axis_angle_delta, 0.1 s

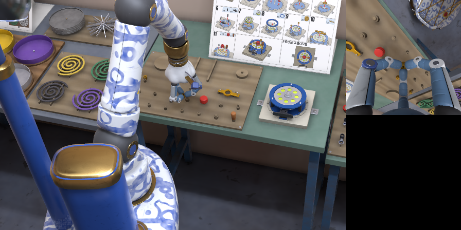R 425 -136 61, 1 0 -100, -4 100 0, 8, tips 0 -12 132, 10 6 132, -11 6 132. Base. Camera -878 -301 1317, 69 11 -71, 5 -99 -10

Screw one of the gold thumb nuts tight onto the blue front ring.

position: -0.5 -5.6 0.2; rotation: -0.19 -0.03 0.98 2.5; gripper: 0.0; thumb: 0.0 0.4 -0.2; index: -0.6 -0.3 -0.4; middle: 0.5 -0.3 -0.4
base: 0.0 0.0 0.0
